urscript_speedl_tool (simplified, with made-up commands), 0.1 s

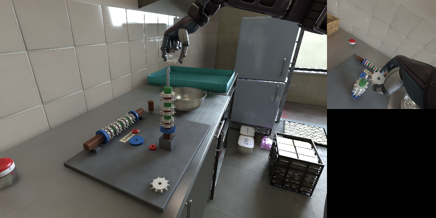R 27 77 536, -11 97 -21, -89 0 46, 19, tips 13 17 104, 13 60 106, 6 37 54, -8 36 48, -18 35 44. Base. Camera 372, 0 40 92, 100 1 0

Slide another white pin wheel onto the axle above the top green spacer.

speedl(in_tool([0.022, -0.002, 0.002, 0.00, 0.00, 0.00]), a=5)
rq_move(242)
set_thumb([0.000, 0.000, 0.000])
set_index([0.000, 0.000, 0.000])
set_middle([0.000, 0.000, 0.000])
set_ring([0.000, 0.000, 0.000])
set_little([0.000, 0.000, 0.000])
set_base([0.000, 0.000, 0.00])
